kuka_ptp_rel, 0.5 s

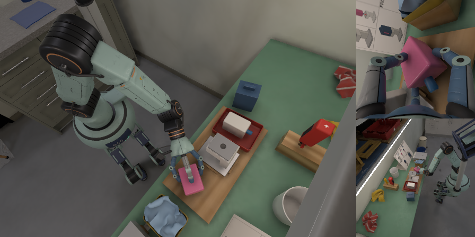R joints -39 20 129 -107 59 -26, 463 149 64, 81 -34 -48, -44 18 -88, 63, tips 0 -27 145, 41 24 146, -39 22 146. Torso joints 156. Base. Camera 576 101 722, -44 22 -87, 63 77 -12

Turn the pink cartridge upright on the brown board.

PTP_REL {A1 0.23, A2 1.44, A3 -0.15, A4 -0.92, A5 0.23, A6 1.43}
GRIP(48.4)
